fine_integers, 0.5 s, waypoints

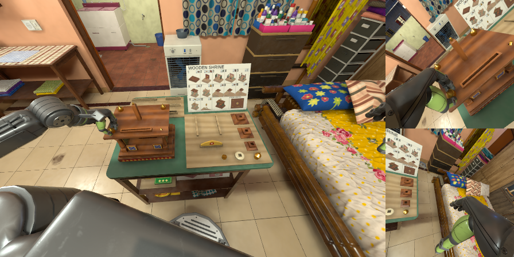R 408 -320 1183, 0 0 -100, 96 -26 0, 96, tips 15 -12 123, 21 106 124, 4 106 125, -13 107 122, -28 104 102. L 328 460 981, -1 0 -100, -97 -24 1, 15, tips 16 -30 124, 24 -59 125, 6 -62 125, -10 -43 56, -22 -42 51. Base. Head 18 50. Camera 93 24 1418, 61 20 -77, 31 -95 0
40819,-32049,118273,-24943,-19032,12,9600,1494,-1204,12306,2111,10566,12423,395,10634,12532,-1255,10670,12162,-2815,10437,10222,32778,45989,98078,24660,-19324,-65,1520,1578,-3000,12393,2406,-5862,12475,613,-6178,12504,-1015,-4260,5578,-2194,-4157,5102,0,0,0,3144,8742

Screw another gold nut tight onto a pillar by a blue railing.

40857,-32038,118266,-24951,-19033,19,9600,1492,-1200,12307,2113,10562,12425,393,10631,12533,-1256,10665,12164,-2816,10434,10224,32419,46015,97893,14462,-27824,57,37,1625,-5093,11698,2260,-5077,12197,564,-4899,11956,-1066,-4196,5618,-2131,-4079,5131,-2,-5,-1,3141,8733
